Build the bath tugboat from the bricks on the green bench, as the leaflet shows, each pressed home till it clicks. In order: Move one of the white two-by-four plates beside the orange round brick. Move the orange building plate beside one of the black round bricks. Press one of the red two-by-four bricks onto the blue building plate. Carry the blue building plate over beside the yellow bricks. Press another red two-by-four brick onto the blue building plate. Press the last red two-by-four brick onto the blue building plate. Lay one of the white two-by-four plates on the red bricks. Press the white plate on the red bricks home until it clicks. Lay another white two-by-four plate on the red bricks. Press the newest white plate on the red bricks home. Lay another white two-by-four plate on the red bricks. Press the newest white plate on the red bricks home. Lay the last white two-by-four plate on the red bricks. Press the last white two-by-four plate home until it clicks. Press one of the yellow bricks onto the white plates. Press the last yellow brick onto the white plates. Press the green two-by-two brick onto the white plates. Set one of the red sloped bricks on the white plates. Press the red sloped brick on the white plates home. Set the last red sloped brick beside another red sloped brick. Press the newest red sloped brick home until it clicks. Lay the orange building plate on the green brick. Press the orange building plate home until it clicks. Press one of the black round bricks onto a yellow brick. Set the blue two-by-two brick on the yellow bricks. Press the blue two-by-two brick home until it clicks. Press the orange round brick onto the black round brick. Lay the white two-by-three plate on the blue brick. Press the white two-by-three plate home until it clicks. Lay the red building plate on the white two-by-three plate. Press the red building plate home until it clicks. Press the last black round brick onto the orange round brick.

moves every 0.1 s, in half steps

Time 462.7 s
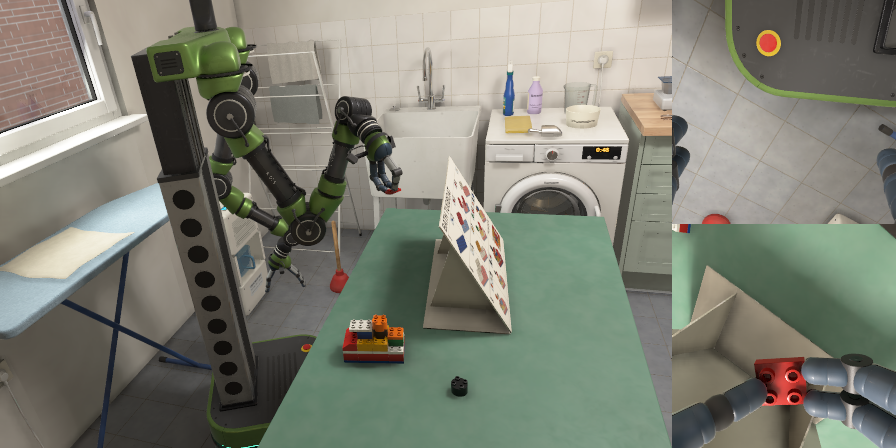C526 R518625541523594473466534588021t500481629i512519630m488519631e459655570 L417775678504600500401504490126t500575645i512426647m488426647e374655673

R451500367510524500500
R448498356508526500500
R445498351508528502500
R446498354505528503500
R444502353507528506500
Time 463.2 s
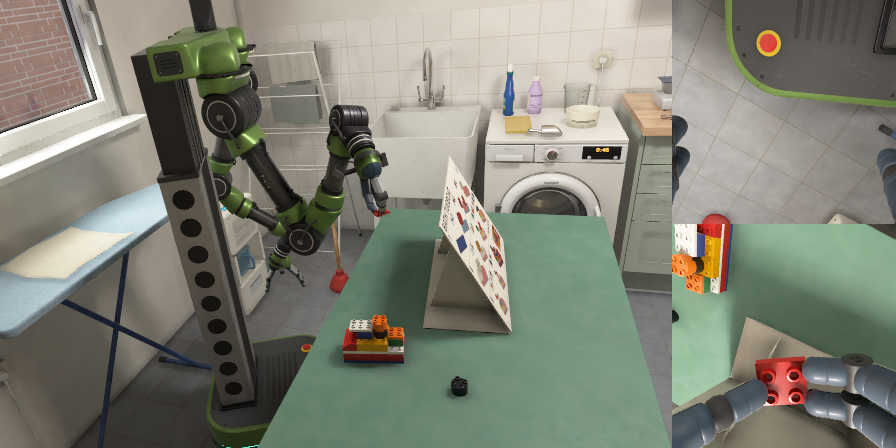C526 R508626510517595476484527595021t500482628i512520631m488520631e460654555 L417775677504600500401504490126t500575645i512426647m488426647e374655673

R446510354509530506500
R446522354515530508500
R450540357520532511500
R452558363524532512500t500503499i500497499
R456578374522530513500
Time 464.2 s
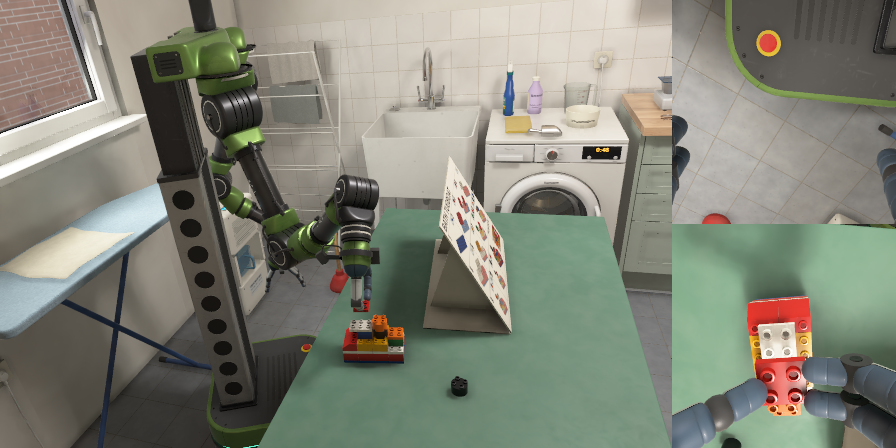C526 R491657464499600495516505599021t500481629i512519631m488519631e450653536 L417774677504600500401504490126t500575645i512426647m488426647e374655673

R499562498
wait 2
R500500502500500500500
hold
R498498501
hold
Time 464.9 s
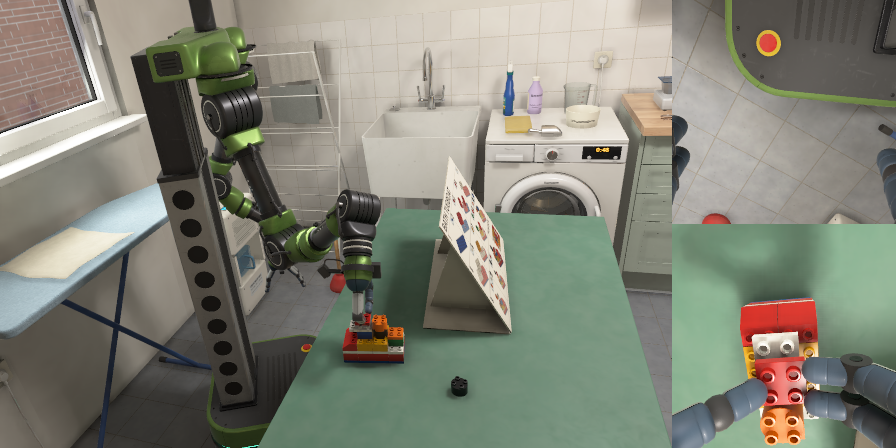C526 R492663463499600494516506599021t500481629i512519631m488519631e448655539 L417774677504600500401504490126t500575645i512426647m488426647e374655673

R497498497504500499500
R497500495
R501500494
R505502497502500500500
hold
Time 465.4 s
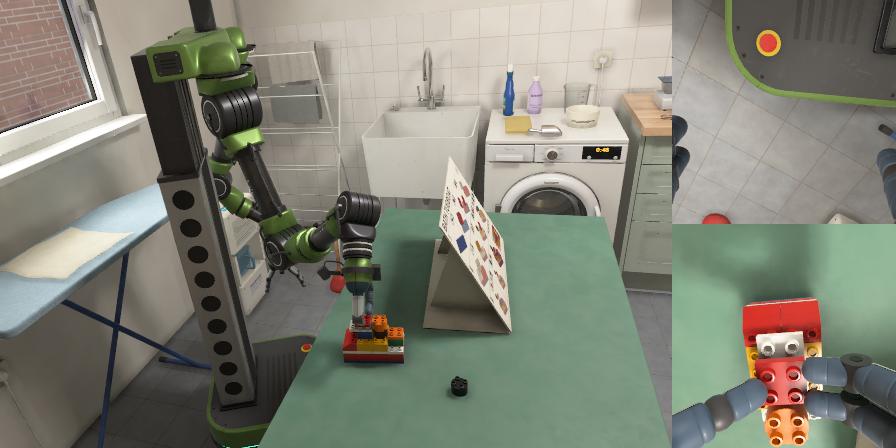C526 R492663462499600496516504599021t500481629i512519631m488519631e448654537 L417774677504600500401504490126t500575645i512426647m488426647e374655673

R501502502
R500504502
R498506501
R498506501i500496498m500496498
hold
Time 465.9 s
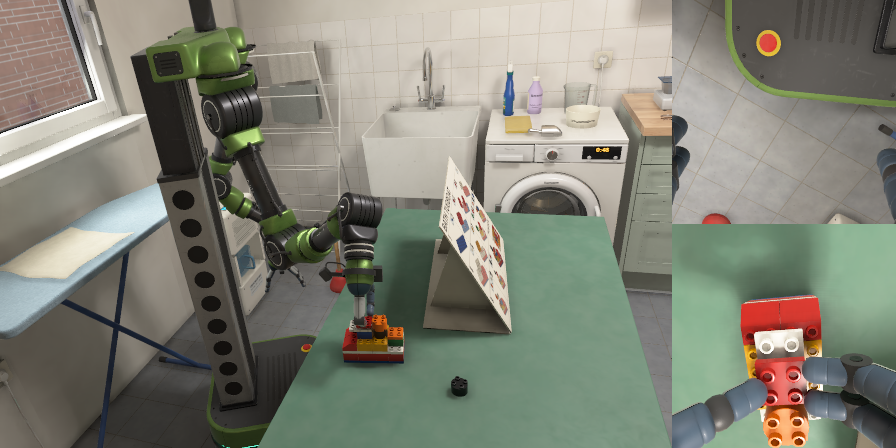C526 R492664463499600497516503599021t500481629i512519631m488519631e448654537 L417774677504600500401504490126t500575645i512426647m488426647e374655673

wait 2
R498502501t500502499i500498499m500498499
R498498501t500501500i500500501m500500501
R498494501t500498500i500502500m500502500
R498490501t500497500i500503500m500503500
R495484503504500499500t500496500i500504500m500503500
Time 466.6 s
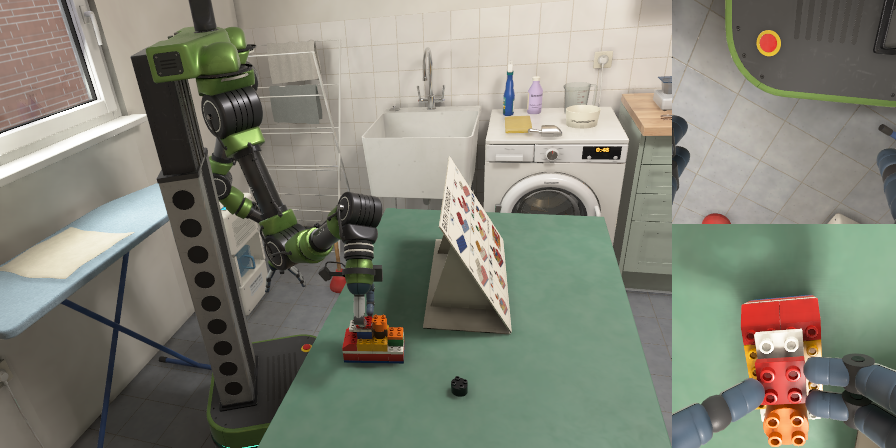C526 R492663463499600497516503599025t500479629i512521630m488521630e448654537 L417774677504600500401504490126t500575645i512426647m488426647e374655673

R495478505507500497500
R495482505m500502500
hold
hold
Rt500499501
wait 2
Rt500508500i500492500m500492500
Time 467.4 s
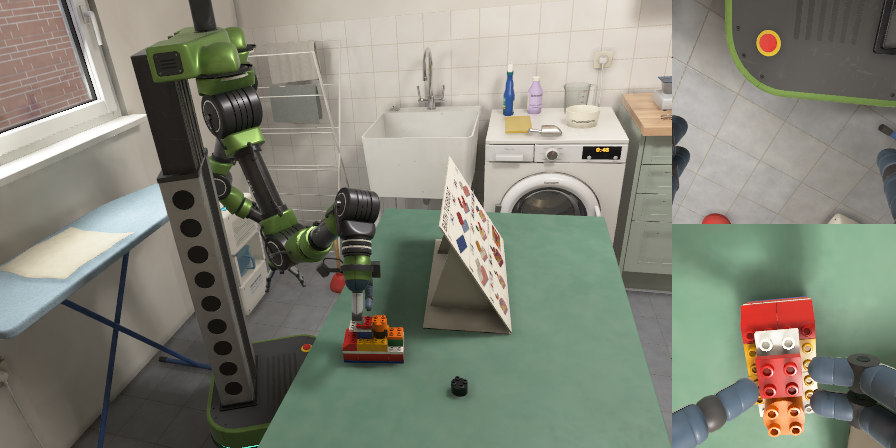C526 R492661463500600500516500599030t500476630i512523631m488523630e449653536 L417774677504600500401504490126t500575645i512426647m488426647e374655673

Rt500512500i500488500m500488500
Rt500504500i500497500m500497500
Rt500505497i500496498m500496498
Rt500503500i500496500m500497500
Rt500506498i500495499m500496499
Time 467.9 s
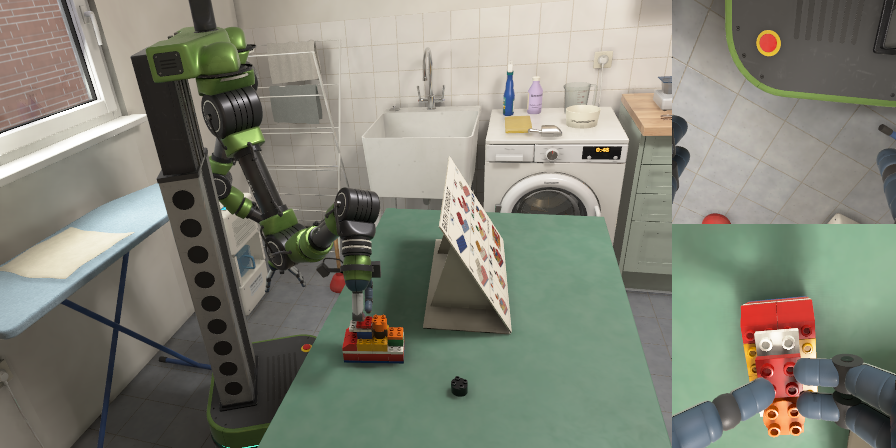C526 R492661463500600500516500599010t500486629i512513630m488514630e449653536 L417774677504600500401504490126t500575645i512426647m488426647e374655673

Rt500510495i500492497m500493497
Rt500501501i500498501m500498501
R498502501t500502500i500498500m500498500
R498510501t500496503i500502502m500501502
R498522501
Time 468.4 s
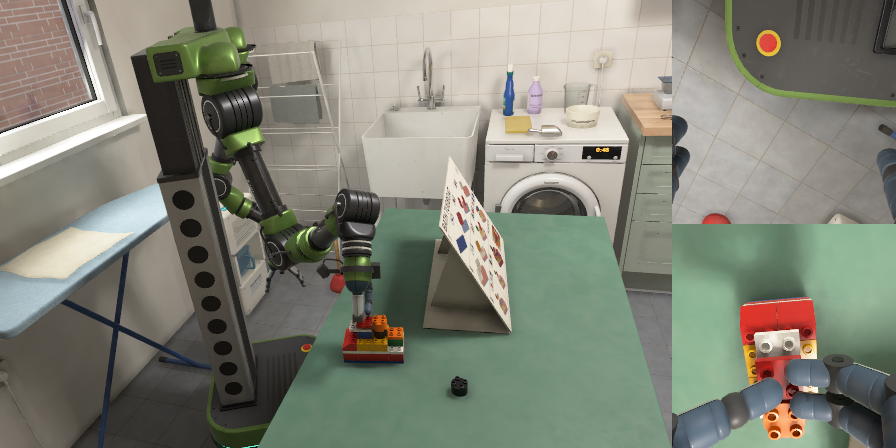C526 R492662463500600500516500599003t500490628i512510630m488511630e449654536 L417774677504600500401504490126t500575645i512426647m488426647e374655673

R498534501
R500534502
R500530502t500498502
R500518502t500497503
R500500502t500498502i500500501
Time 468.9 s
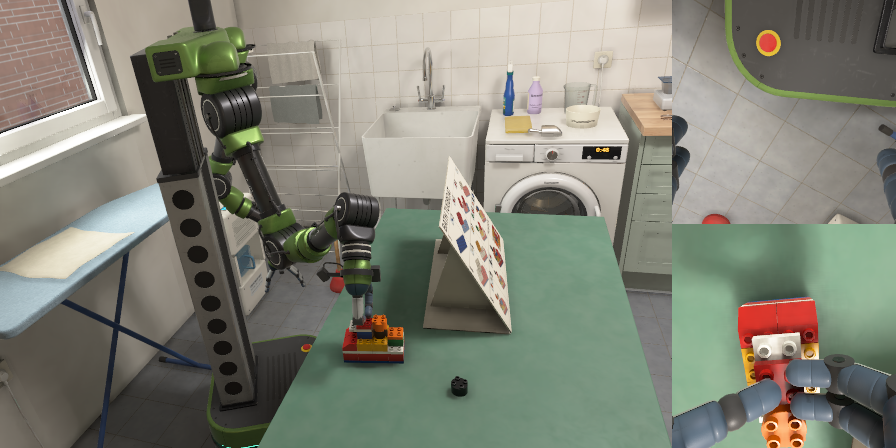C526 R492664463500600499516501599003t500490627i512510629m488511629e448654537 L417775678504600500401504490126t500575645i512426647m488426647e374655673

R500478502t500500501i500499500m500499500
R498458501t500502499i500498499m500498499
R498450501t500503499
R497462503t500498502i500502501m500501501
Rt500497503
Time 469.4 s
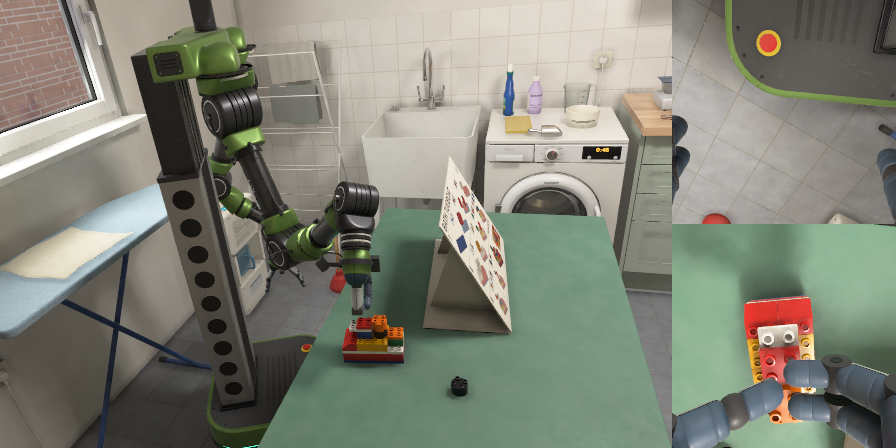C526 R492657463500600500516500599002t500490628i512509629m488510629e450653534 L417774677504600500401504490126t500575645i512426647m488426647e374655673

hold
Rm500501501
hold
R500496498t500496500i500505500m500505500
R516480485500494500500t500487500i500513500m500513500
R538466468500484500500t500481500i500518500m500518500
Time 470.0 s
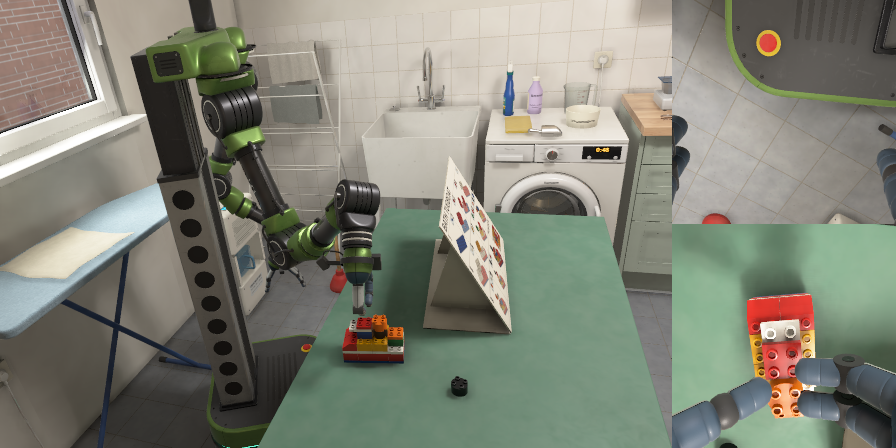C526 R493655462500600500515500599020t500481630i512518630m488518630e451652533 L417774677504600500401504490126t500575645i512426647m488426647e374655673

R571468443500472500500t500484500i500516500m500516500
R599482421500460500500
R615496406500454498500
R622504401500450498500
R620520403499452498500
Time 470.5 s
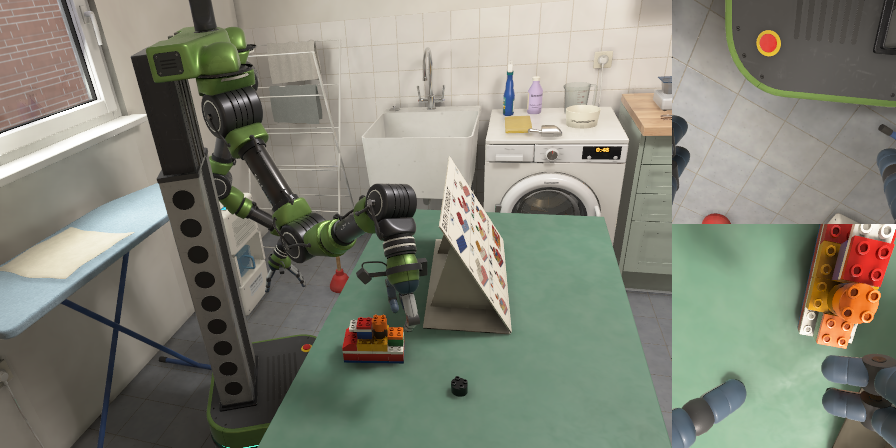C526 R515653444499600501485498599046t500468630i512531630m488531630e462640520 L417774677504600500401504490126t500575645i512426647m488426647e374655673

R614540408499452498500
R601572419499458498500
R584596432499464496500
R558610454497476495500
R533602475497486495500
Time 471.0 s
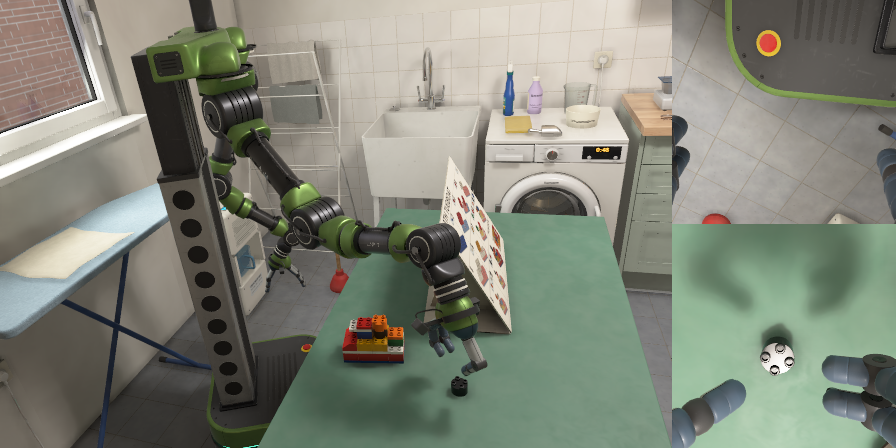C526 R534670429499600502460498591046t500468630i512531630m488531630e471626510 L417774677504600500401504490126t500575645i512426647m488426647e374655673

R512572491
hold
hold
hold
hold
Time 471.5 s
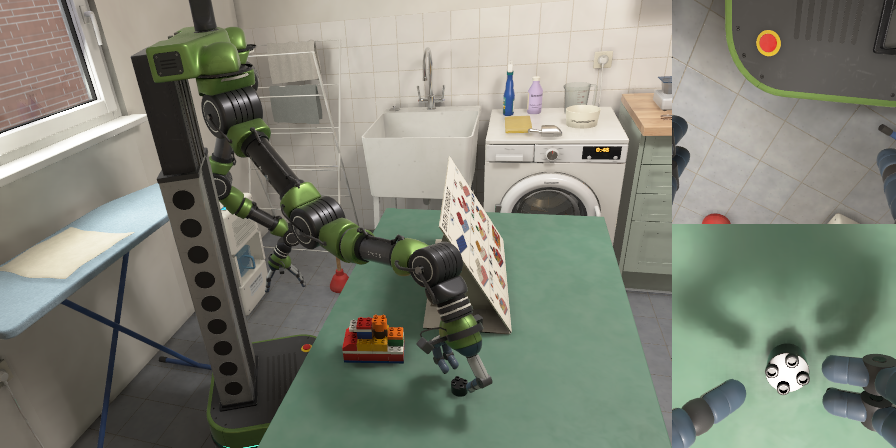C526 R535677428500600501458500591046t500468630i512531630m488531630e471625510 L417774677504600500401504490126t500575645i512426647m488426647e374655673

R496470507500508500500
R496446516500520500500
R495442528498540500500
R495462538498552500500
R495484532500542500500
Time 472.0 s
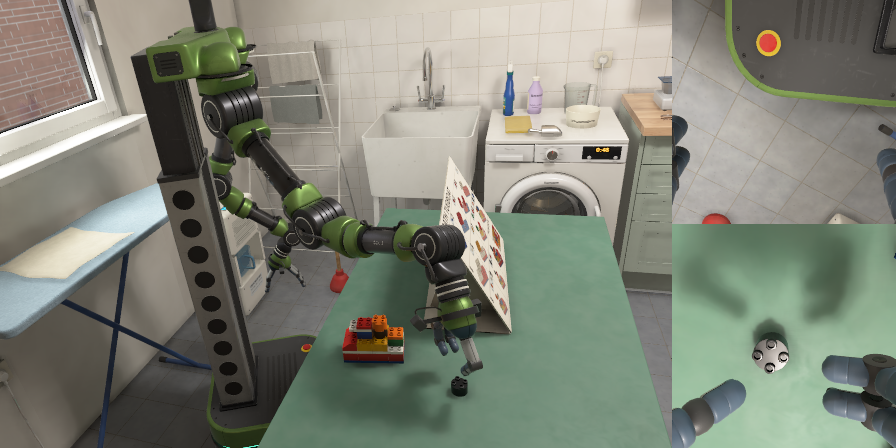C526 R534670433501600500479500598046t500468630i512531630m488531630e472627512 L417774677504600500401504490126t500575645i512426647m488426647e374655673

R498494518500524500500
hold
R498498501
hold
hold
hold
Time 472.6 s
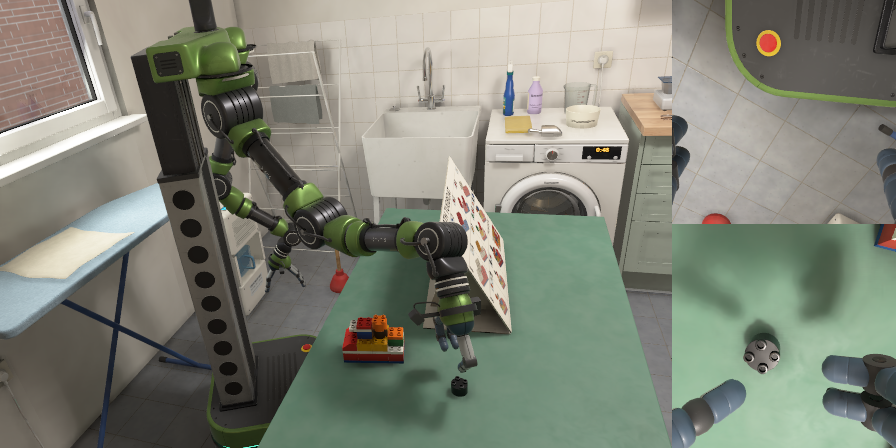C526 R534669434501600500486500599046t500468630i512531630m488531630e473628514 L417774677504600500401504490126t500575645i512426647m488426647e374655673

hold
R499496504
hold
hold
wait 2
R498488501e500486498 L498490501e500490500
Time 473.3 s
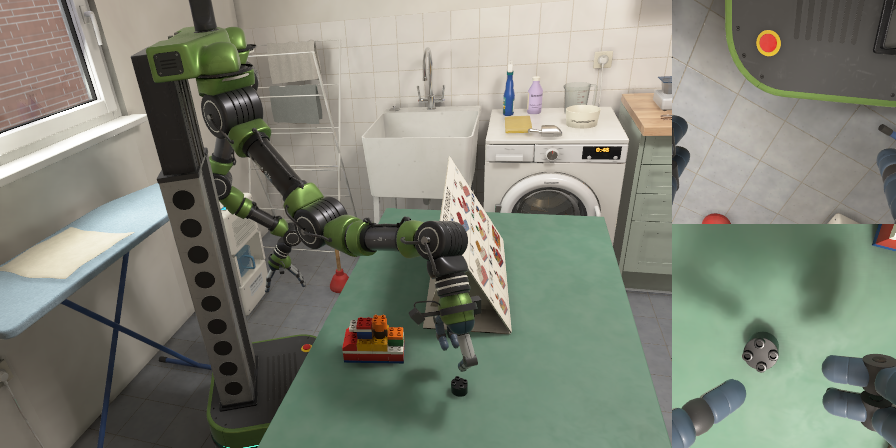C526 R534669434501600500486500599046t500468630i512531630m488531630e473628514 L417774677504600500401504490126t500575645i512426647m488426647e374655673

R498470501e500470498 L498472501e500472500
R498450501e502452499 L498454501e498454501
R498440501500500500500e502444499 L500444502e498446501
R497440503e502444499 L500444502e500446502
R497450503e500448500 L500454502e504452501
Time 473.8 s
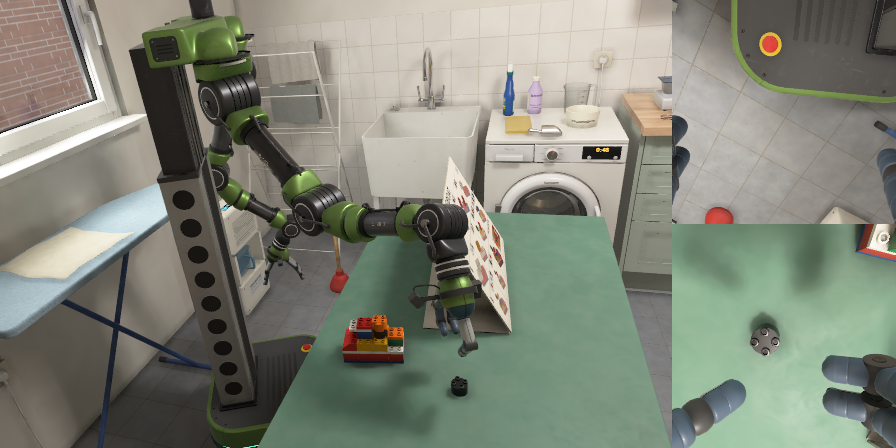C526 R534659434500600500486500599046t500468630i512531630m488531630e473619514 L417765677504600500401504490126t500575645i512426647m488426647e374647673

L500472500
L500488500
R498496501
hold
hold
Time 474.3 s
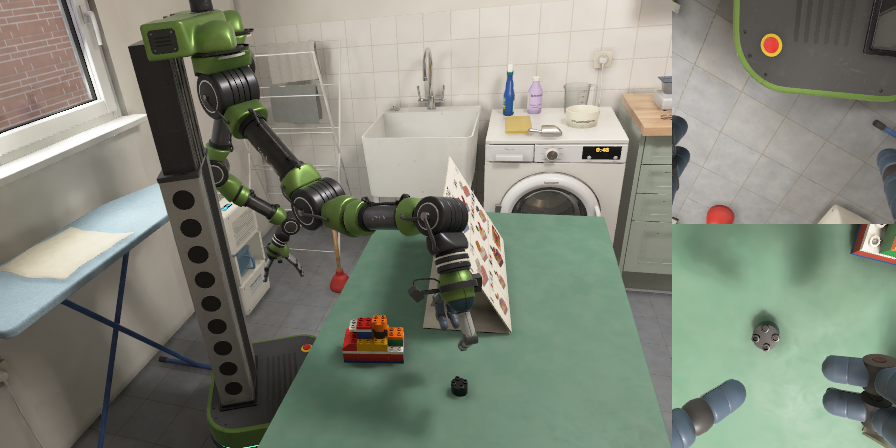C526 R534657434500600500486500599046t500468630i512531630m488531630e473615514 L417762677504600500401504490126t500575645i512426647m488426647e374643673

hold
hold
B500492500
B499479500
B498464500
B498456500
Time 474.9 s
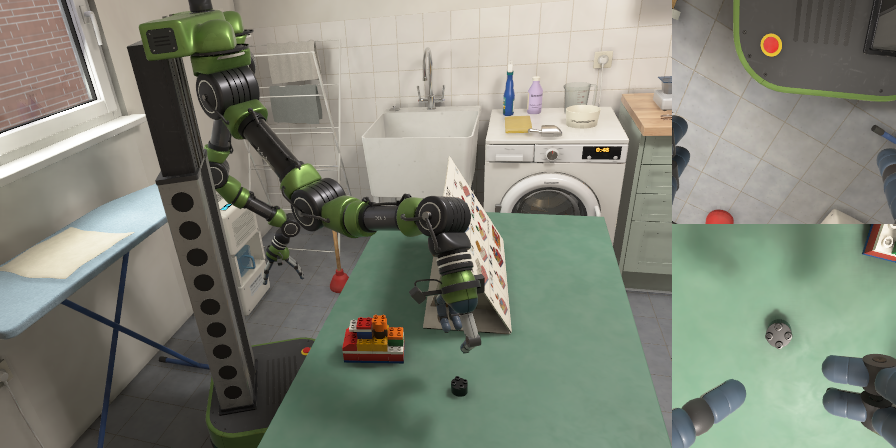C526 R535655428500600499486501599046t500468630i512531630m488531630e474615506 L418763671504600499401504490126t500575645i512426647m488426647e375643666

B498456500
B498464500
B499478500
hold
hold
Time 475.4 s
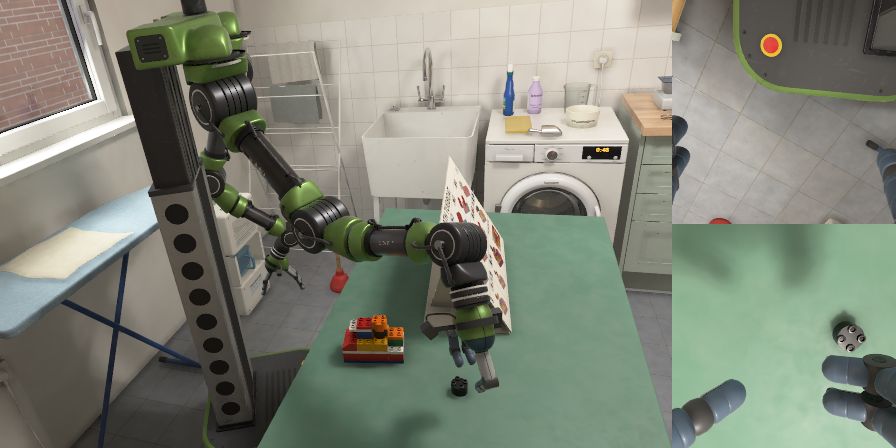C526 R536657410500600501486499599046t500468630i512531630m488531630e474616491 L419762654504600501401504490126t500575645i512426647m488426647e376643650

hold
hold
hold
hold
hold
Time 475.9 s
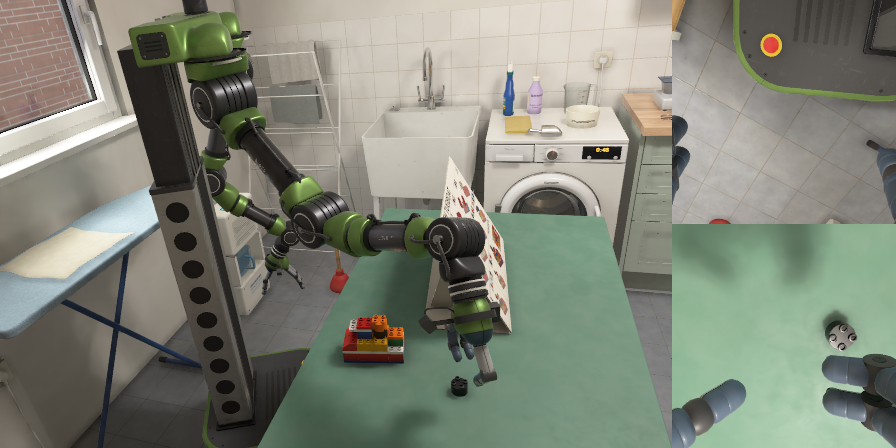C526 R535657411500600500486500599046t500468630i512531630m488531630e474615491 L419762655504600500401504490126t500575645i512426647m488426647e375643651

hold
hold
hold
hold
hold
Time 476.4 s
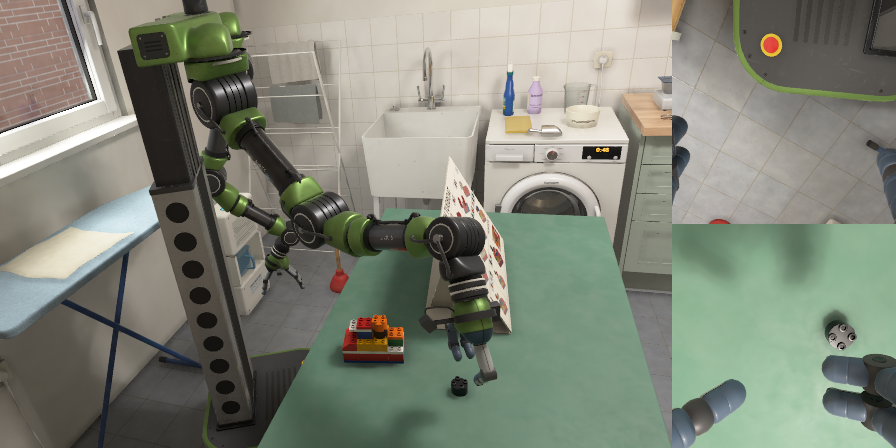C526 R536657412500600500486500599046t500468630i512531630m488531630e474615491 L419762655504600500401504490126t500575645i512426647m488426647e375643651

R497498520500528500500
R495498540500556500500
R496500561500582500500
R495508567500594500500
R494542568500596502500
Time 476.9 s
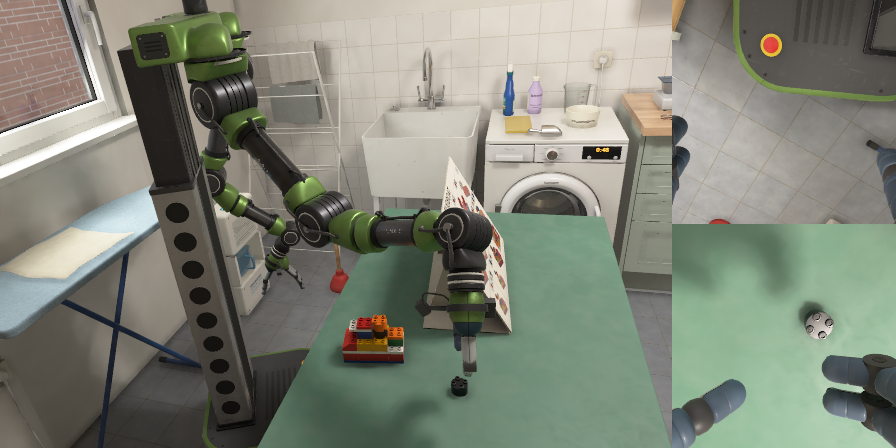C526 R535657420501600500524499597046t500468630i512531630m488531630e477616495 L419762655504600500401504490126t500575645i512426647m488426647e375643651

R492578562500592502500
R493604546500568502500
R495604528500542502500
R497574514
hold
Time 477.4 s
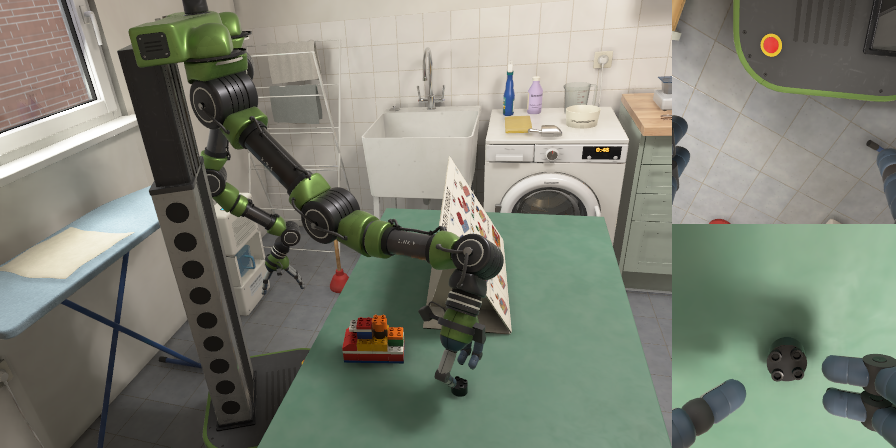C526 R534676428500600500565500576046t500468630i512531630m488531630e480616498 L419762655504600500401504490126t500575645i512426647m488426647e375643651

R497508503
hold
hold
hold
R496514501
R496528501
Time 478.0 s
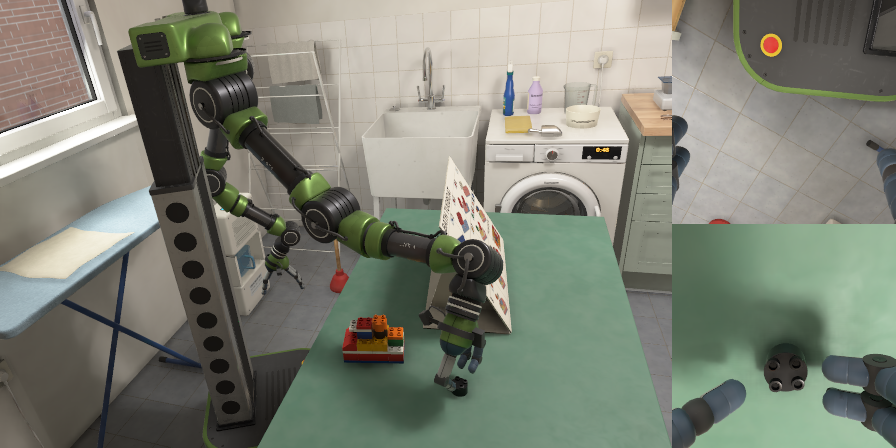C526 R534678429500600500565500576046t500468630i512531630m488531630e480616498 L419762655504600500401504490126t500575645i512426647m488426647e375643651

R493534503
R496526501500500498500
R498514501
hold
hold
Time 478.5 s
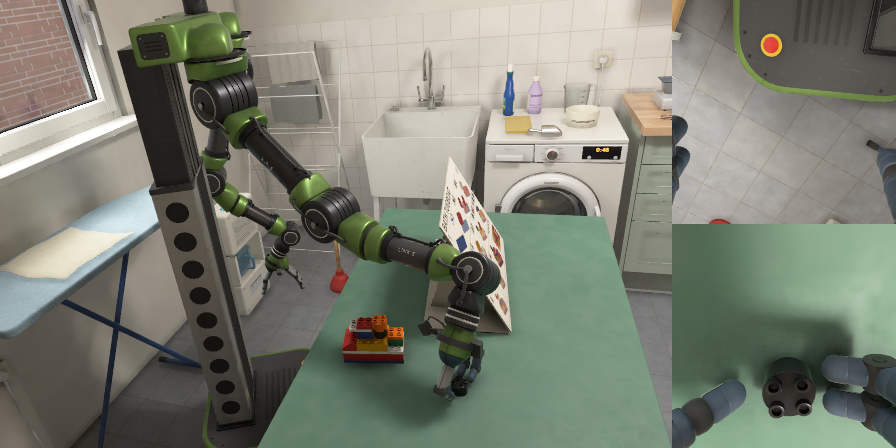C526 R534683428500600500565500576046t500468630i512531630m488531630e480616497 L419762655504600500401504490126t500575645i512426647m488426647e375643651

hold
Rt500504500i500496500m500496500
Rt500512500i500488500m500488500
Rt500512500m500488500
Rt500512500i500488500m500488500
Rt500506500i500495500m500495500
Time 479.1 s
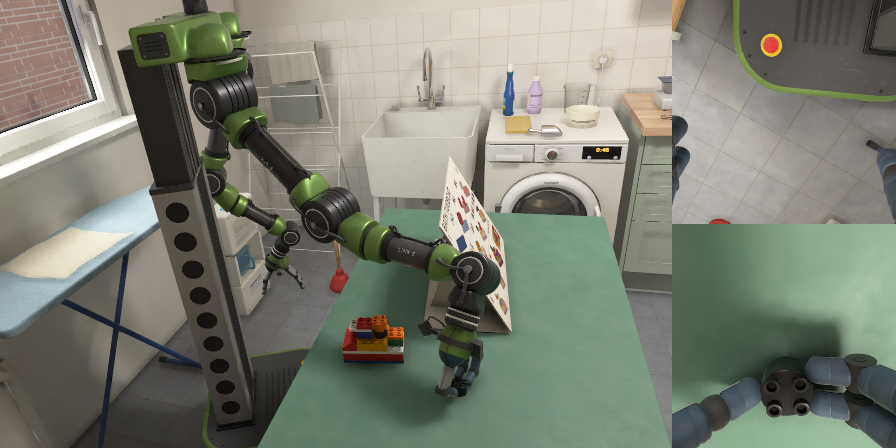C526 R534683428500600500565500576025t500479630i512521631m488521631e480616498 L419762655504600500401504490126t500575645i512426647m488426647e375643651

Rt500503497i500499499m500498498
Rt500507494i500496497m500495496
Rt500511492i500494495m500492495
R498492501t500510494i500493496
R495464503t500510495i500491496m500490496
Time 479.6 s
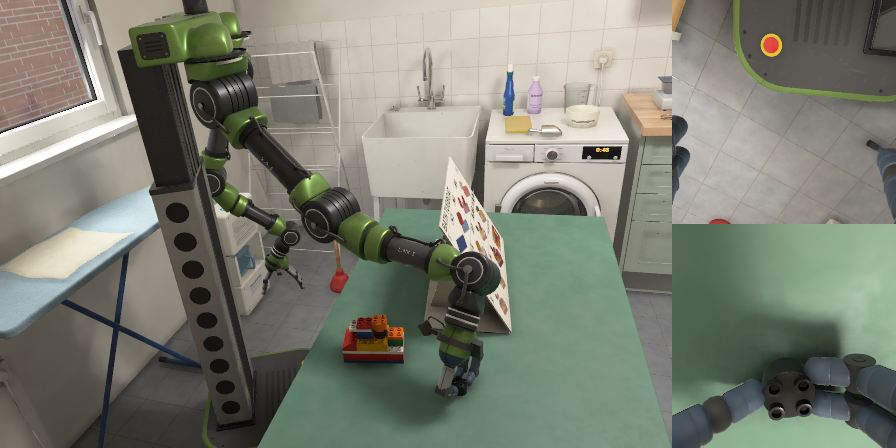C526 R534683428500600500565500576023t500481627i512521630m488521630e480616498 L419762655504600500401504490126t500575645i512426647m488426647e375643651

R492430506500498500500
R481394518502492500500
R465374533502486500500t500510496m500489495
R442376554504476499500
R423392572506466499500i500490496
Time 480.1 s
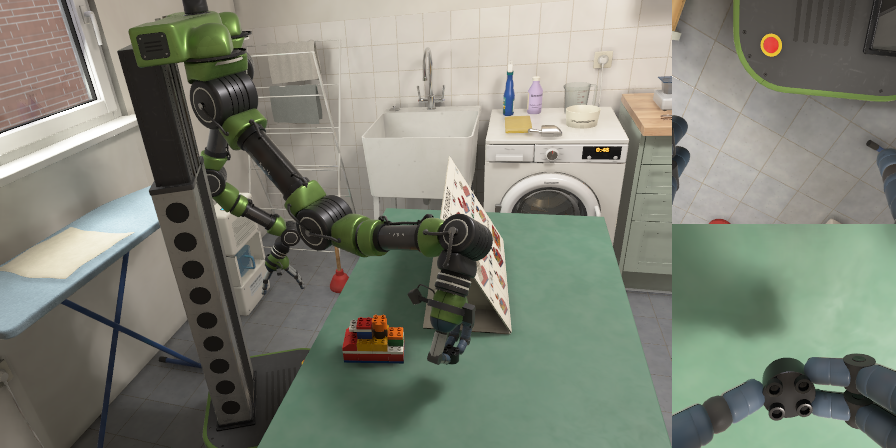C526 R529663433501600501560499580023t500481628i512521630m488521630e475623502 L419762655504600500401504490126t500575645i512426647m488426647e375643651

R405426590506458499500
R394456600507452497500
R386480607509450498500
R387496605509450498500
R407520587506458499500
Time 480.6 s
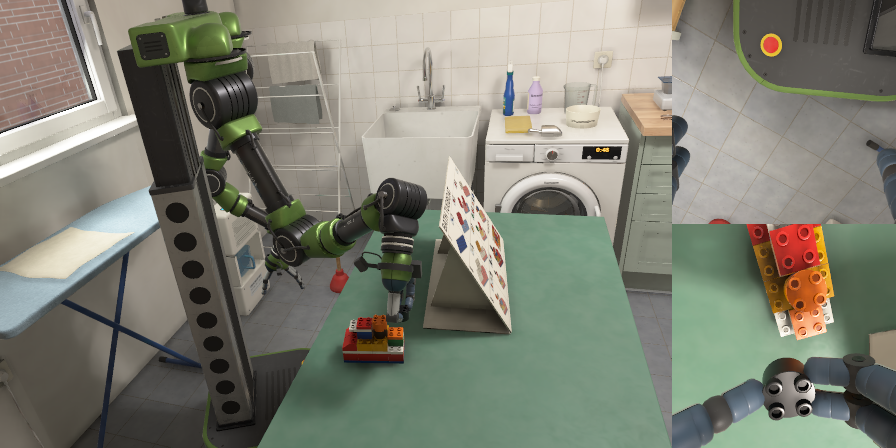C526 R508653453502600506530494595023t500481628i512520630m488521630e457640516 L419762655504600500401504490126t500575645i512426647m488426647e375643651

R432540562504470499500
R463538534
hold
R495506505502498500500
hold
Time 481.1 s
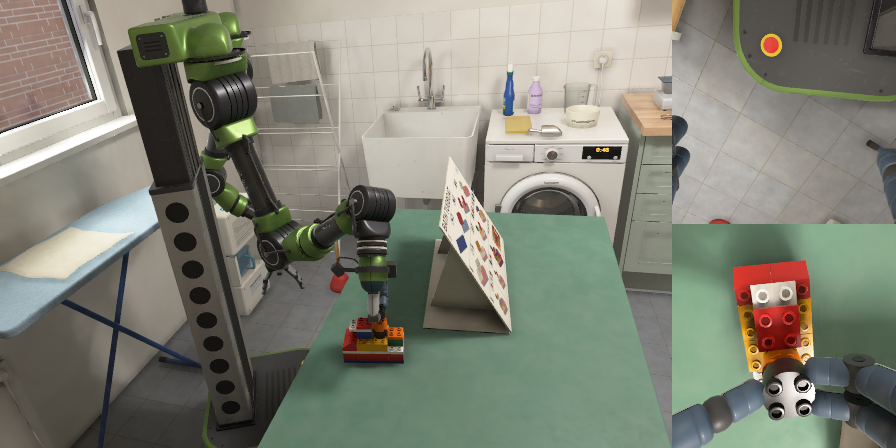C526 R500659461502600508517492598023t500481628i512520630m488521630e447645524 L419762655504600500401504490126t500575645i512426647m488426647e375643651

hold
hold
R500502500502496500500t500509497i500490495
R500504498502494500500
R500504498
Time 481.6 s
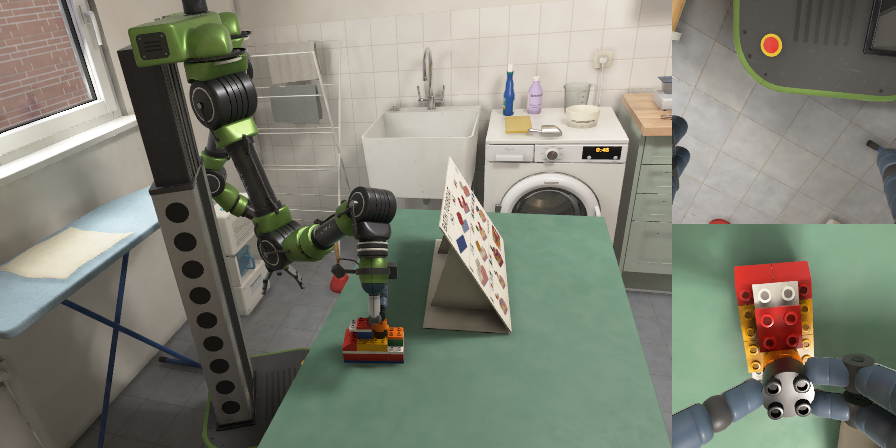C526 R500659460501600509515491598023t500480629i512520630m488521630e447645524 L419762655504600500401504490126t500575645i512426647m488426647e375643651

R500504500
R500504502
R500506502
R500506502
R500506502
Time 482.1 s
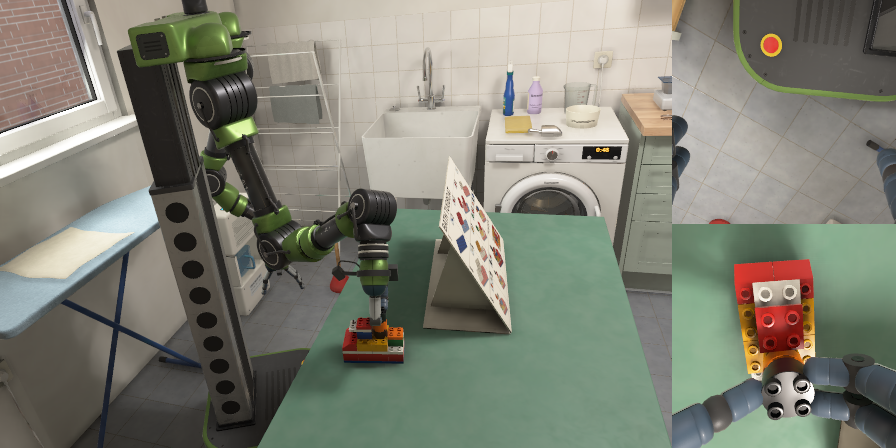C526 R500660460501600509515491599023t500480629i512520630m488521630e447645524 L419762655504600500401504490126t500575645i512426647m488426647e375643651

hold
hold
R498512501
R498520501
R498528501
R498528501
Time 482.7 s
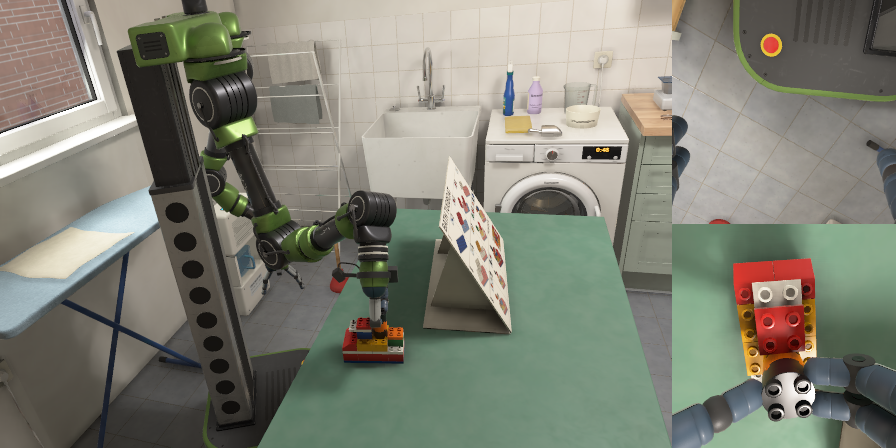C526 R500661460501600509514491599023t500481628i512520630m488521630e446645524 L419762655504600500401504490126t500575645i512426647m488426647e375643651

R500528502
Rt500511495i500491497m500490497
hold
R500520502
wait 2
R500506502t500505498i500496499m500494498
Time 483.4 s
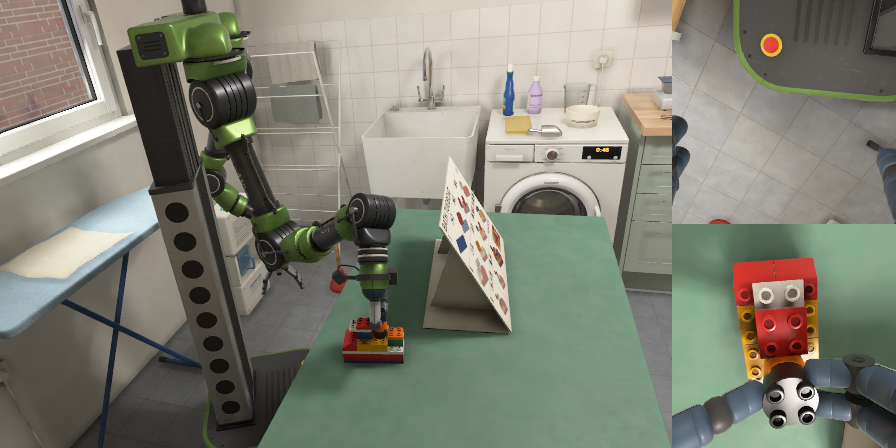C526 R500663460502600509515491599022t500481627i512520628m488522630e446646525 L418762655504600500401504490126t500575645i512426647m488426647e376643651

R500494502t500500501i500499500m500499500
R500490502t500499500i500501500m500501500
R500488502t500498500i500502500m500503500
R499486504t500497500i500503500m500504500
R497486503t500491500i500508500m500508499
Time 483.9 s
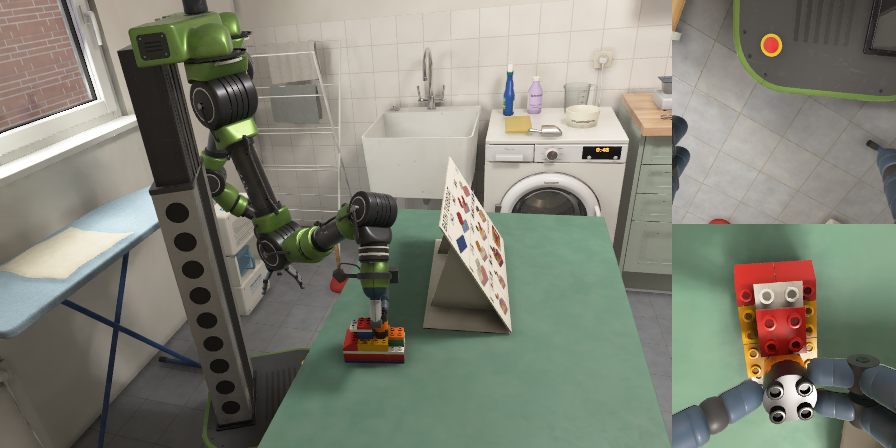C526 R500661460501600509515491598028t500478627i512523629m488525631e447646524 L419762655504600500401504490126t500575645i512426647m488426647e375643651

R498482501t500479511i500517511m500516510
R498478501t500479517i500523517m500522516
R500470500t500473515i500527515m500525514
R500458502t500473508i500522507m500521506
R497428503496498499500t500472503i500526502m500525502
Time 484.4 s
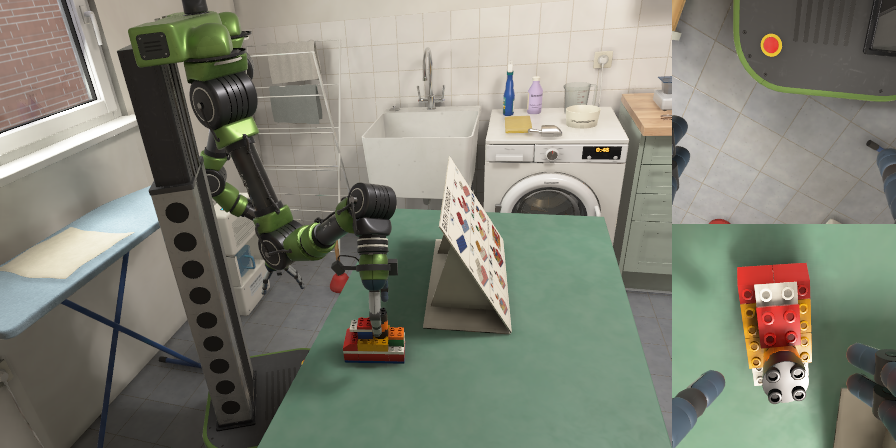C526 R500656460501600509515491598092t500445645i512554646m488554646e448645523 L419762655504600500401504490126t500575645i512426647m488426647e375643651

R492396506491496496500t500480501
R483368519478492491500t500489500m500512500
R472362532466490488500i500504500m500504500
R457396550465490490500
R449440558475492494500
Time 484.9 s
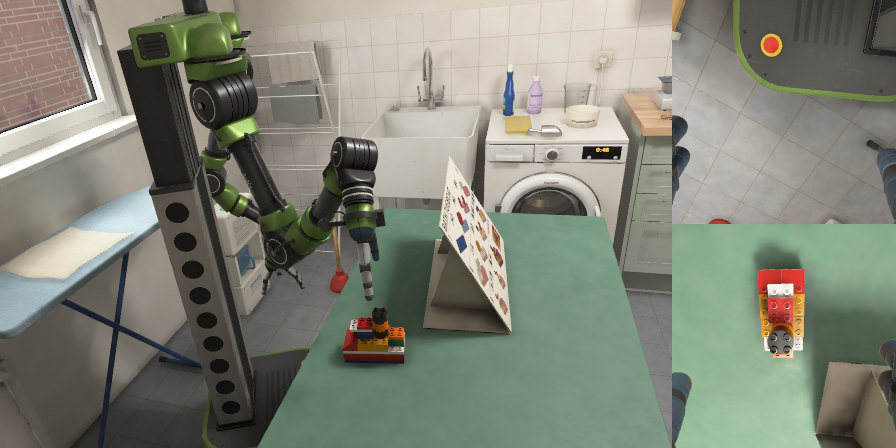C526 R497632464507599493509507599126t500425646i512574647m488574647e452643522 L419762655504600500401504490126t500575645i512426647m488426647e375643651

R458478546
R476494525
R492500508500500500500
hold
hold
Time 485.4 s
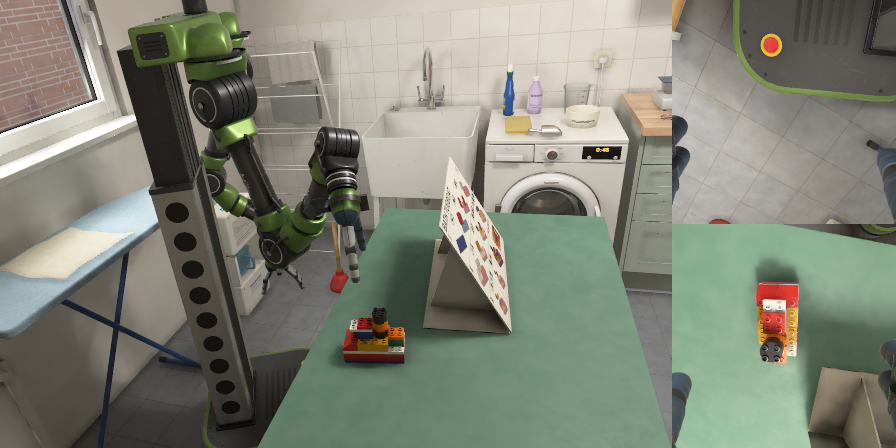C526 R491629470508599488507512599126t500425646i512574647m488574647e448646526 L419762655504600500401504490126t500575645i512426647m488426647e375643651

hold
hold
hold
R498500500
hold
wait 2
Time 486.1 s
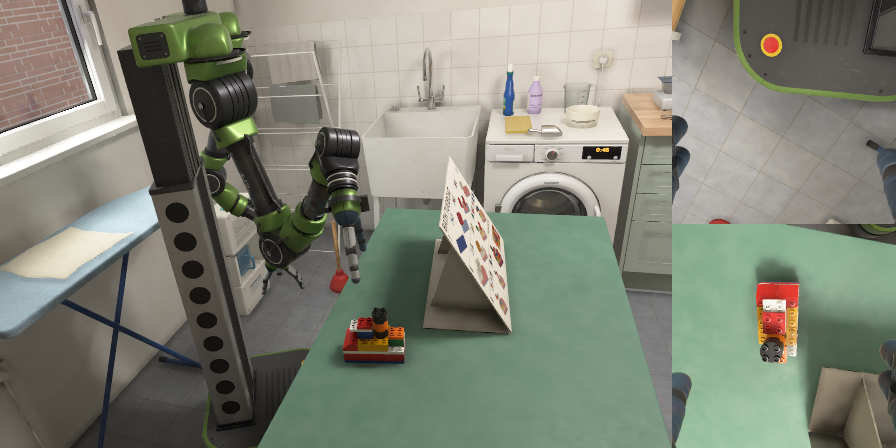C526 R492630470508599488507512599126t500425646i512574647m488574647e448646526 L419762655504600500401504490126t500575645i512426647m488426647e375643651

hold
hold
hold
hold
hold
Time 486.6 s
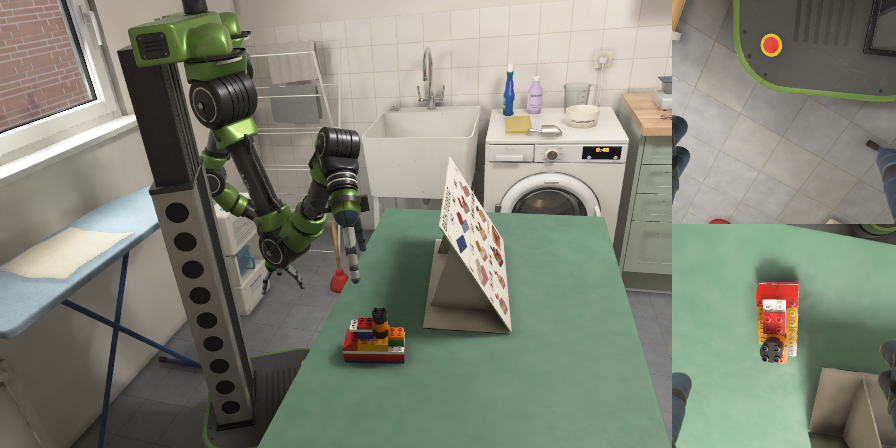C526 R492630470508599488507512599126t500425646i512574647m488574647e448646526 L419762655504600500401504490126t500575645i512426647m488426647e375643651

hold
hold
hold
hold
hold
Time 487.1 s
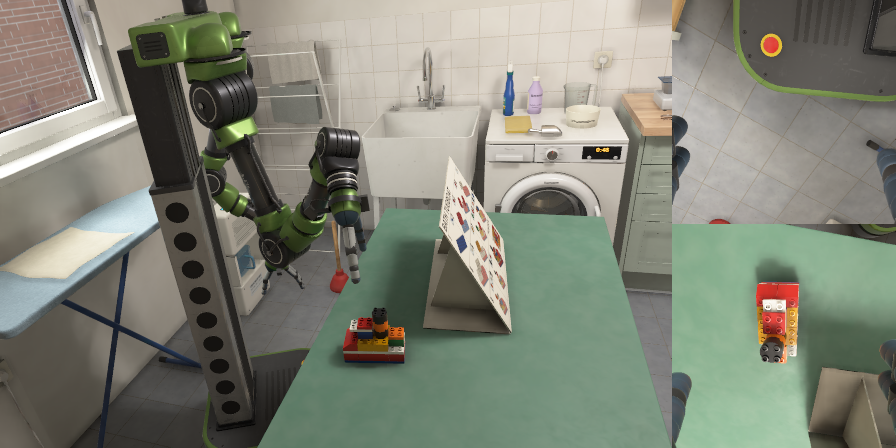C526 R492630470508599488507512599126t500425646i512574647m488574647e448646526 L419762655504600500401504490126t500575645i512426647m488426647e375643651

done
